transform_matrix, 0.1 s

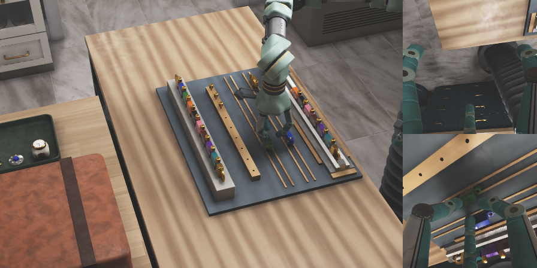R 522 -304 949, 0 0 -100, -99 -13 0, 28, tips 0 -22 146, 19 11 146, -19 11 147. L 519 153 1175, 0 0 -100, 0 -100 0, 142, tips 0 82 147, 71 -41 147, -71 -41 147. Base. Camera 1487 592 2136, -46 -57 -67, -77 64 -2
right matrix: 0.130 -0.992 -0.001 0.522 -0.992 -0.130 0.001 -0.304 -0.001 0.000 -1.000 0.949; gripper: 0.028; thumb: 0.000 -0.022 0.146; index: 0.019 0.011 0.146; middle: -0.019 0.011 0.147
left matrix: 1.000 0.000 -0.001 0.519 0.000 -1.000 0.000 0.153 -0.001 0.000 -1.000 1.175; gripper: 0.142; thumb: 0.000 0.082 0.147; index: 0.071 -0.041 0.147; middle: -0.071 -0.041 0.147
base: 0.000 0.000 0.000

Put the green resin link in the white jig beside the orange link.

right matrix: 0.123 -0.992 -0.002 0.527 -0.992 -0.123 0.001 -0.312 -0.001 0.002 -1.000 0.932
left matrix: 1.000 0.000 -0.002 0.519 0.000 -1.000 0.000 0.153 -0.002 0.000 -1.000 1.175
